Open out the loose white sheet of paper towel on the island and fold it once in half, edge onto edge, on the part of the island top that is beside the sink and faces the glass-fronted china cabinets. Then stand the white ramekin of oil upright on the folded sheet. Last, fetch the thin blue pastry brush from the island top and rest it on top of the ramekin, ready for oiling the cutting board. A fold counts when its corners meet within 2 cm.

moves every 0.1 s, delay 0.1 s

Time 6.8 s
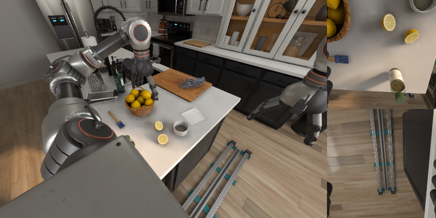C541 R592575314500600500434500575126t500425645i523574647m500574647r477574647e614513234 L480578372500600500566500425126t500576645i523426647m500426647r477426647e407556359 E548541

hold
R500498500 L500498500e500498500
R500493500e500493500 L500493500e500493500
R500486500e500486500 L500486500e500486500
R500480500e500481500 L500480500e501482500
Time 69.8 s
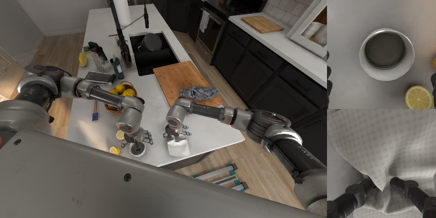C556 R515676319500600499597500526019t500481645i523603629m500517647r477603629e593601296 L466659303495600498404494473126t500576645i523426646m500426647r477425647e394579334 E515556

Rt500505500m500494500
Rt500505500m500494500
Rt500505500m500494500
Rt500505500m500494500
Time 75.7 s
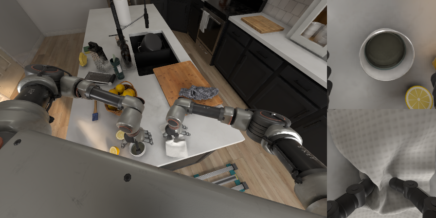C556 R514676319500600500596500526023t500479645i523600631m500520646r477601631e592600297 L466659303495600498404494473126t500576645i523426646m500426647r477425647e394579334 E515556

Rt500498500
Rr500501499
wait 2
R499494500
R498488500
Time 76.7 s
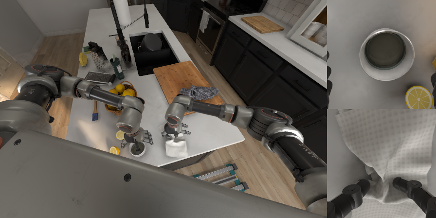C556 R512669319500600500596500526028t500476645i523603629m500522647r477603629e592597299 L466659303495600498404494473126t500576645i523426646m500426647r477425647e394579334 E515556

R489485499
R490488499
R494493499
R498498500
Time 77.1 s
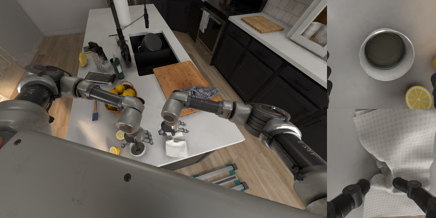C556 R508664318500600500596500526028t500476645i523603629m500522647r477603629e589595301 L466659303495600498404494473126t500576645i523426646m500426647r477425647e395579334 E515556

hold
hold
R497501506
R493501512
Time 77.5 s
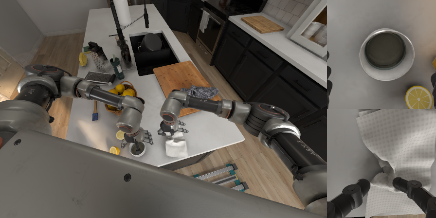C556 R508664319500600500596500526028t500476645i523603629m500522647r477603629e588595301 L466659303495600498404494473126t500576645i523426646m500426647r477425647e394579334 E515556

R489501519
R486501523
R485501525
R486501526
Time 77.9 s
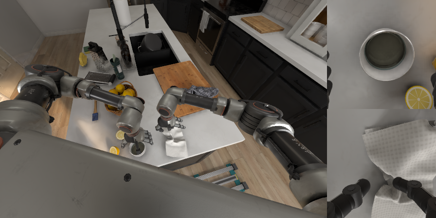C556 R503664327500600499596500526028t500476645i523603629m500522647r477603629e580594303 L466659303495600498404494473126t500576645i523426646m500426647r477425647e395579334 E515556

R486501526
R486501524
R489501519
R492501514
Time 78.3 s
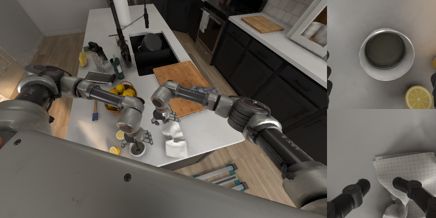C556 R497665338500600499596500526028t500476645i523603629m500522647r477603629e571593305 L466659303495600498404494473126t500576645i523426646m500426647r477425647e395579334 E515556

hold
R499500502
hold
hold
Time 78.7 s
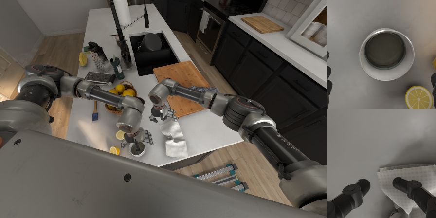C556 R495665341500600500596500526028t500476645i523603629m500522647r477603629e569592306 L466659303495600498404494473126t500576645i523426646m500426647r477425647e395579334 E515556

R501504500498500496500t500503500m500497500
R502508500495500492500t500505500m500495500
R502511499493500490500t500505500m500495500
R503513499493499489500t500505500m500495500
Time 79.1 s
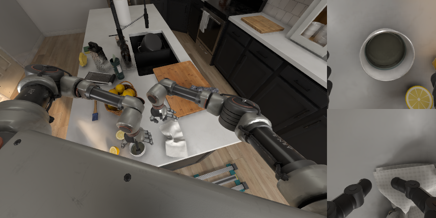C556 R496668340509599493596493527021t500480645i523603629m500518647r477603629e562592306 L466659303495600498404494473126t500576645i523426646m500426647r477425647e394579334 E515556

R502512499495499492500t500505500m500495500
R502509499497500495500t500505500m500495500
R502509499t500505500m500495500
R501509500t500505500m500495500
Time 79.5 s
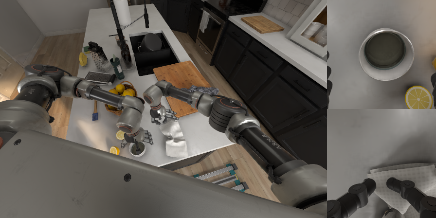C556 R498673340518598488595486528010t500485645i523603629m500513647r477603629e555593305 L466659303495600498404494473126t500576645i523426646m500426647r477425647e395579334 E515556

R499509500t500505500m500495500
R499508500t500505500m500495500
R500505500t500505500m500495500
Rt500505500m500496500
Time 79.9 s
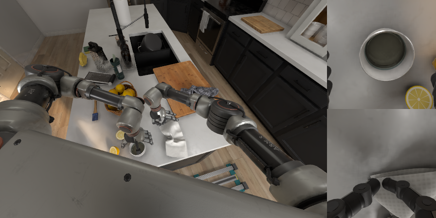C556 R497676340518598488595486528000t500490645i523603629m500508647r477603629e554594304 L466659303495600498404494473126t500576645i523426646m500426647r477425647e395579334 E515556

Rt500503499i500499501m500495498r500499501
Rt500504498i500495504m500493497r500495504
Ri500494505r500494505
R500502500i500494505r500494505
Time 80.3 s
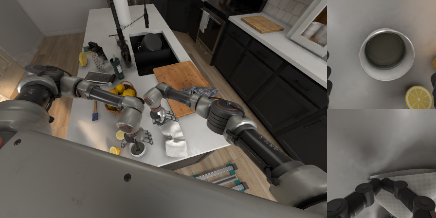C556 R498676340518598488595486528000t500492645i523600631m500506647r477600631e554594304 L466659303495600498404494473126t500576645i523426646m500426647r477425647e394579334 E515556

R500504500499499500500i500494504r500494504
R500505500i500494504r500494504
R501505500
R501505500i500498502
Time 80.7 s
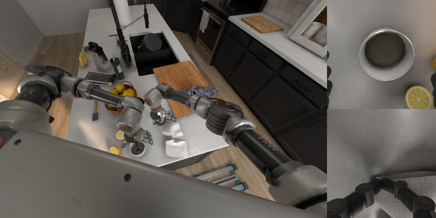C556 R498678340518598487595486529000t500492645i523592637m500506647r477592637e553595304 L466659303495600498404494473126t500576645i523426646m500426647r477425647e395579334 E515556

R501504500t500503499m500495498r500499501
R500503500
R500502500t500503499m500494498
hold
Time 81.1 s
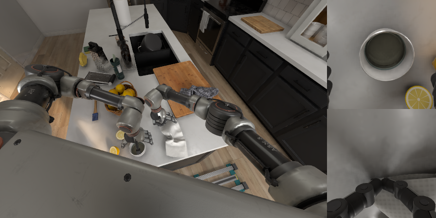C556 R498679340518598487595487529000t500493644i523591638m500506647r477591638e553595304 L466659303495600498404494473126t500576645i523426646m500426647r477425647e394579334 E515556

hold
L504500494500495500500
L509500486500489499500
L515500478501482499500
L518500473501478499500
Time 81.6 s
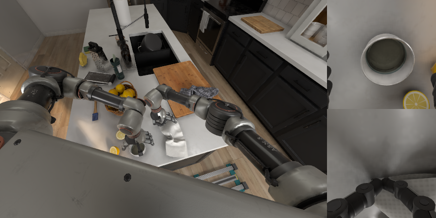C556 R498678340518598487595487529000t500493644i523591638m500506647r477591638e553595304 L468659300495600498406495466126t500576645i523426646m500426647r477425647e397581334 E515556

L520500470501476498500
L520499470501475498500
L520500470501475499500
L521501472501476499500
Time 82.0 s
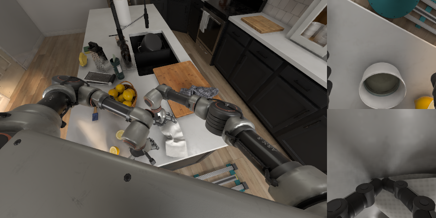C556 R498678340518598487595487529000t500493644i523591638m500506647r477591638e553595304 L476659288498600499424498435126t500576645i523426646m500426647r477425647e408593334 E515556

L524503477502476498500
L527506482503476498500
L531509490505477498500
L533512497506479498500e540515495
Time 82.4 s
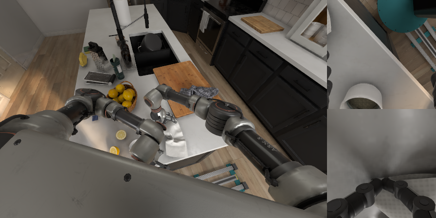C556 R498678340518598487595487529000t500493644i523591638m500506647r477591638e553595304 L486660277500600501452501412126t500576645i523426646m500426647r477425647e422607330 E515556

L534514501506480498500e540507499
L534514504506481498500e540502500
L533513504506481498500e541497502
L531513504506482498500e541494502
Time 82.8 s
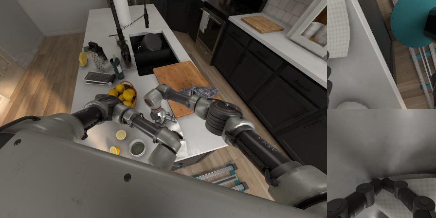C556 R498678340518598487595487529000t500493644i523591638m500506647r477591638e553595304 L503667277500599511486511402126t500576645i523426646m500426647r477425647e444611328 E515556

L525511504504485499500e534492502
L518507503503490499500e525492502
L509503502502495499500e513495501
Le504498501
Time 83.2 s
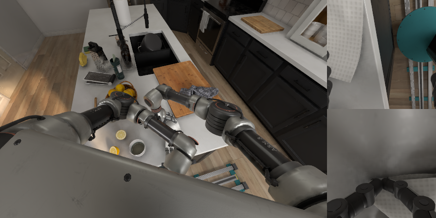C556 R498678340518598487595487529000t500493644i523591638m500506647r477591638e553595304 L512671279499599517504517402126t500576645i523426646m500426647r477425647e454609329 E515556

hold
hold
L500506500
L500511500
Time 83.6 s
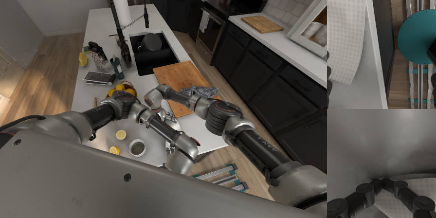C556 R498678340518598487595487529000t500493644i523591638m500506647r477591638e553595304 L513671279499598518506518402126t500576645i523426646m500426647r477425647e456608329 E515556

L500513500499500500500
L500513500
L500514500
L500513500
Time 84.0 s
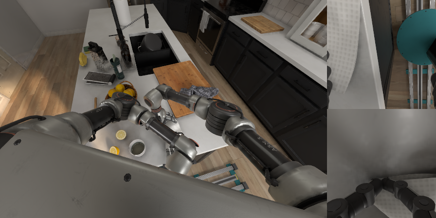C556 R498678340518598487595487529000t500493644i523591638m500506647r477591638e553595304 L513677278499599517506517402126t500576645i523426646m500426647r477425647e455611327 E515556

L500511500
L500509500
L499507500
L500506500
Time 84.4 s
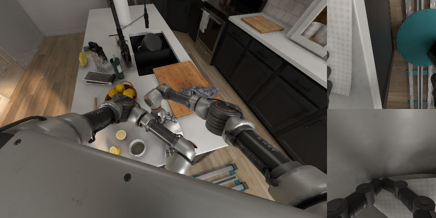C556 R498678340518598487595487529000t500493644i523591638m500506647r477591638e553595304 L513681278499599517506517402126t500576645i523426646m500426647r477425647e454612326 E515556

L500504501
L500502501r500502500
hold
hold
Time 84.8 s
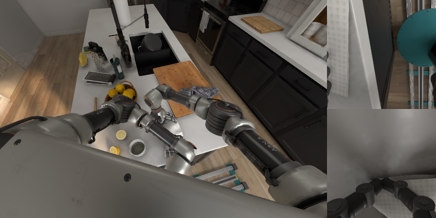C556 R498678340518598487595487529000t500493644i523591638m500506647r477591638e553595304 L513682278499598518506518402126t500576645i523426646m500425646r477425646e454612326 E515556

hold
Li500501501m500501500r500502501
R499502502501500500500 L502501499499499500500r500503501
R498502503502500500500 L503501497499497500500m500502501
R498502504503500501500 L504502496499496500500m500502501
R497502505503500501500 L504502495499496500500
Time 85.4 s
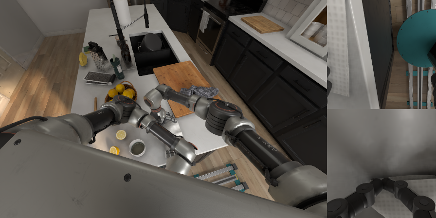C556 R497678341517598489595486528000t500493644i523591638m500506647r477591638e553595304 L514682278499598518509518402126t500576645i523424646m500425646r477425646e455613325 E515556

R497502505503500501500 L504501495499496500500i500503501m500503501
R497502505503500501500 L504501495498496500500i500504501
R497502504503500501500m500493497 L504501495498495500500m500503501r500504502
R497503504503500501500 L504502495499495500500
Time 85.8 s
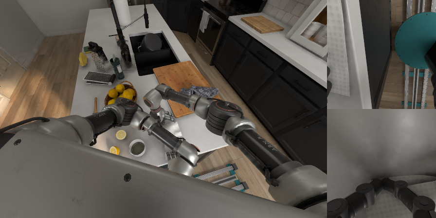C556 R496678343516598493595487528000t500493644i523591638m500506647r477591638e553595304 L515682276497598518514518403126t500576645i523425646m500425646r477425646e457614323 E515556

R497503505503501502500 L504502495499496500500i500504502
R497502505503501501500 L504502495498496500500m500503502
R498503505503500501500 L504502495498496499500
R497503505503500501500 L503502496499496499500i500505502m500504502r500505502e504500498
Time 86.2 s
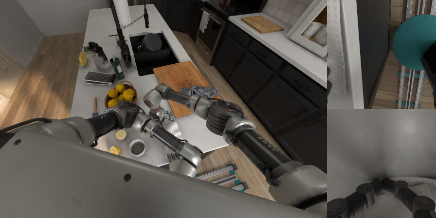C556 R494679344514599497596487527000t500494644i523591638m500507647r477591638e553595304 L517682273496598517521518404126t500576645i523424646m500424646r477425646e459617321 E515556

L502502497i500506502m500505502r500506502
L501502499498499500500
Lm500506502
Li500506502r500506502
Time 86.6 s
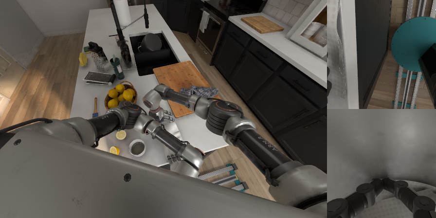C556 R494679345513599499596487526000t500494644i523591638m500507647r477591638e553595304 L518683273495598518524518405126t500576645i523425646m500424646r477425646e461616321 E515556

hold
hold
R499502503 Lm500506501
R499502505
R498503506 Lm500506502r500506503
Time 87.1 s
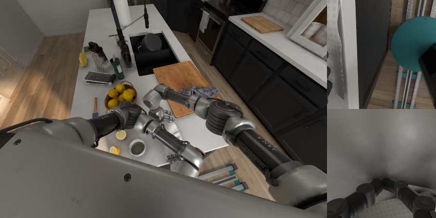C556 R494679346513599499596487526000t500494644i523591638m500507647r477591638e552595304 L518683273495598518524518405126t500576645i523426646m500426646r477426646e461616321 E515556

R498503506
R498502506 Li500506503
R498502506500500501500
R498502505 Lm500504502
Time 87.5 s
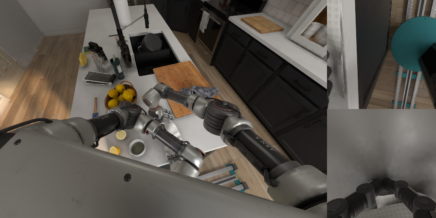C556 R493679348513599499596488526000t500494644i523591638m500507647r477591638e550594304 L518682272495598518524518405126t500576645i523426647m500427647r477426647e461616320 E515556

R499502505 Lr500506502
hold
R499503502 Li500505501m500503501
Lr500505501
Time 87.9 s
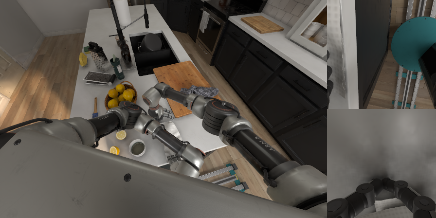C556 R492679349512599499596488526000t500494644i523591638m500507647r477591638e549594304 L518682272495598518524519405126t500576645i523427647m500427647r477427647e461616321 E515556

R500502501
Lm500502501
hold
Li500504502
Lm500502501r500503502
Rt500504499m500490496 Li500503502
R500496501t500512494m500477487 Li500503501m500502501r500503501
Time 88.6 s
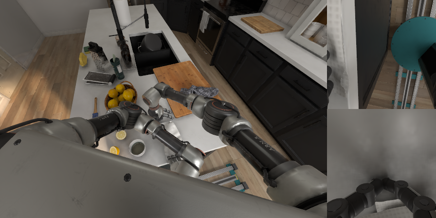C556 R492679349512599499596488526000t500494644i523591638m500507647r477591638e549594304 L518682272495598518524518405126t500576645i523427647m500427647r477427647e461616320 E515556

R500488501t500518490i500499500m500469480r500499501
R502482500t500511494i500502499m500479487r500501499
R505479499501500501500t500494499i500508494m500500496r500507495e518496505 Lm500501500
R510476496500500503500t500482501i500511492m500517500r500511492 Lr500502501
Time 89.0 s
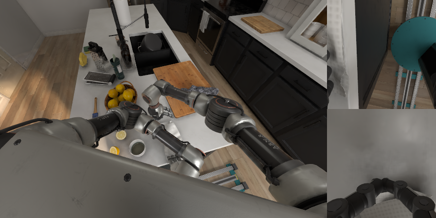C556 R493672349512599500596489526000t500493644i523595636m500506646r477593637e554592306 L518682272495598518524518405126t500576645i523427647m500427647r477427647e462616320 E515556

R515473494500500505500t500481501i500508493m500519501r500510492
R518472494500500506500i500507494
R519474493500500506500i500504496 Li500503501
R516478494499500505500 Lr500502501
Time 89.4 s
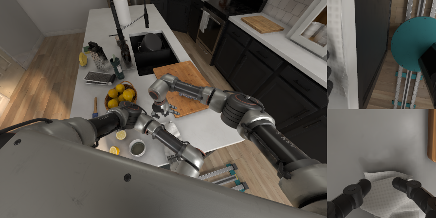C556 R499661346505600501596495526029t500476645i523601631m500523647r477602629e567589307 L518682272495598518524518405126t500576645i523427647m500427647r477427647e461616320 E515556

R512484496499500504500i500501499 Li500502501
R506491498 Lm500501501
hold
hold
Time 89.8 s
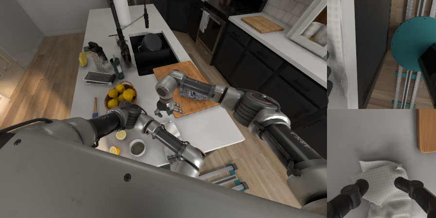C556 R503655344500600501596500526033t500474645i523603629m500524647r477603629e577587307 L518682272495598518524518405126t500576645i523426647m500426647r477426647e461616320 E515556

Lm500501500
hold
hold
R496505496498500499500t500504500m500495500
R492510492497500498500
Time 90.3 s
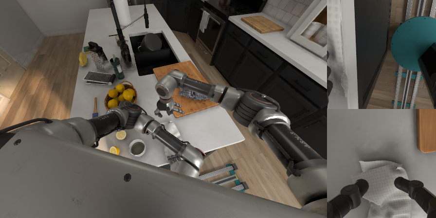C556 R503655344500600501596500526033t500474645i523603629m500524647r477603629e577587307 L518682272495598518524518405126t500575645i523426647m500426646r477426647e461616320 E515556

R489513488496500498500t500504500m500495500
R489515487495500498500t500504500m500495500
R488516486494500498500t500504500m500495500
R488515486494500497500t500504500m500495500
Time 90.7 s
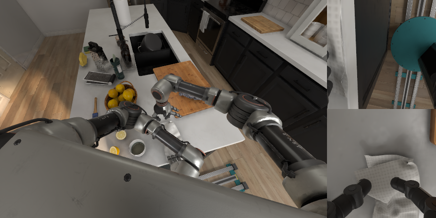C556 R499661339503600493596499526021t500479645i523603629m500518647r477603629e570591306 L518682272495598518524518405126t500575645i523426647m500426646r477426647e461616320 E515556

R487515486495499497500t500504500m500495500
R487516486495499498500t500504500m500495500
R490516488495500498500t500504500m500494500 Lm500501501r500502501
R492515491496500498500t500504501m500494500
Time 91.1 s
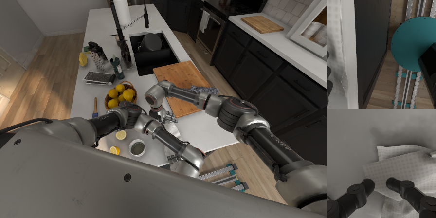C556 R493668332507599485596497527011t500483645i523603629m500512647r477603629e562595305 L518682272495598518524518405126t500575645i523426647m500426646r477426647e461616320 E515556

R495513495t500504501m500494500
R497512497t500505500m500495500
R499512499t500506500
R500511500t500506500
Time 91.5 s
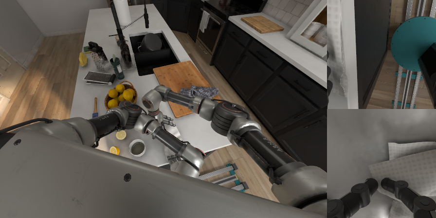C556 R491673330508598483596497527001t500487645i523603629m500506647r477603629e559597304 L518682272495598518524518405126t500575645i523426647m500426647r477426647e461616320 E515556

R500507501t500506500
Rt500503498i500498501m500494497r500498502
R500500500t500503498i500496504r500495504
Rt500503498i500495505r500494505
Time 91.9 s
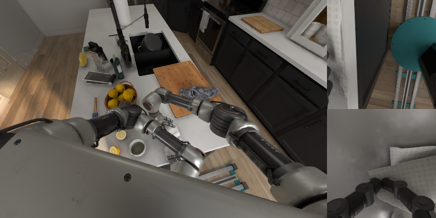C556 R491676330508598483596497528000t500491646i523602630m500506647r477603629e558598303 L518682272495598518524518405126t500575645i523426647m500426647r477426647e461616320 E515556

Ri500494504m500492497r500494505
R500503501i500497502r500495504
R499506500499501500500i500499500r500495504
R499507500r500496503 Lm500502500
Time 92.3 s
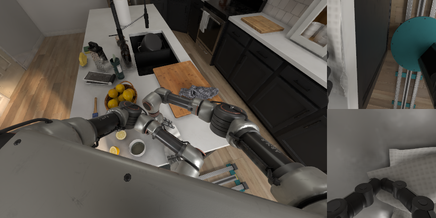C556 R491677330508598483596497527000t500491645i523593637m500505647r477595635e557598303 L518682272495598518524518405126t500575645i523426647m500426647r477426647e461616320 E515556

R500506500i500503497
Lr500503501
R500501501
hold
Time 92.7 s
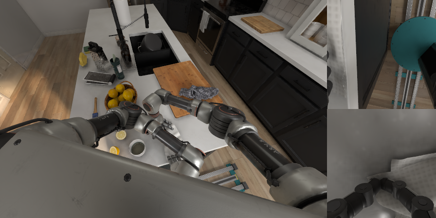C556 R491678330508598482596497527000t500491645i523591638m500504647r477592638e557599302 L518682272495598518524518405126t500575645i523426647m500426646r477426647e461616320 E515556

hold
R500502504502500500500
R499502508503500500500 Lm500501501
R499501510504500500500
R498502510504500500500 Lr500503501
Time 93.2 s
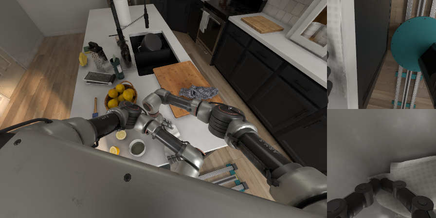C556 R491678332508599486596496527000t500491645i523591638m500505647r477592638e556598303 L518682272495598518524518405126t500575645i523426647m500426647r477426647e461616321 E515556

R498502510504500500500
R499502509504500500500
R499502509504500500500
R499502510504500500500
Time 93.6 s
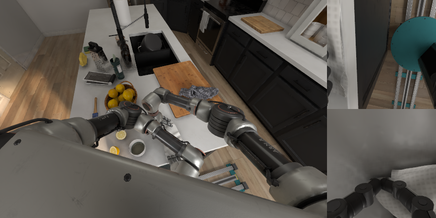C556 R490678336508599491596495527000t500491645i523591638m500505647r477592638e556598303 L518682272495598518524518405126t500575645i523426647m500426647r477426646e461616321 E515556

R499502510504500500500 Li500503501
R498502510504500500500
R498502510504500500500
R499502510504500500500
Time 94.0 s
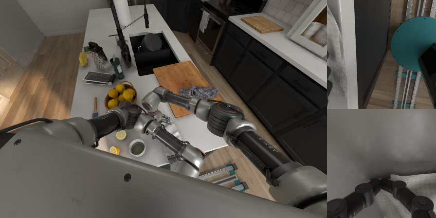C556 R489678340508600497596493526000t500491645i523591638m500505647r477592638e554596304 L518682272495598518524518405126t500575645i523426646m500426647r477426646e461616321 E515556

R499502510504500501500
R499502509504500501500r500499500
R499502506
Rr500499500 Li500504501m500502501r500504501
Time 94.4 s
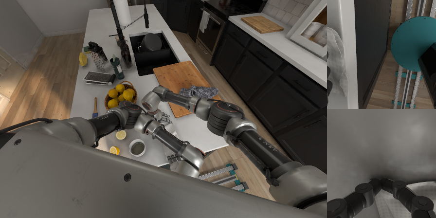C556 R489679343507600501596493526000t500491645i523591638m500505647r477591638e554596304 L518682272495598518524518405126t500575645i523425646m500425646r477426646e461616321 E515556

hold
Lm500503501
R500502502
R500501502t500506498i500505496m500488495r500501500 Li500504502
R500496501t500515493m500475486
R501490499t500525485i500503498m500462472r500497502 Lm500504501r500503502
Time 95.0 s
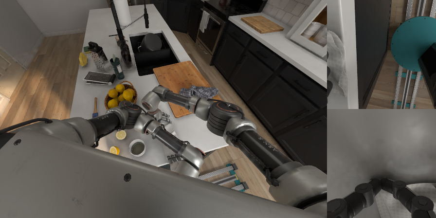C556 R489678343507600502596493526000t500491645i523591638m500504647r477591638e554596304 L518682272495598518524518405126t500576645i523426646m500425646r477426646e461616321 E515556

R502486498t500530480i500501500m500457464r500494504 Lr500503502
R503484498t500529481m500458465
R507482500t500518489i500502498m500470478r500501500
R512480501500500501500t500498498i500507494m500497495r500510493e519495504 L500501500
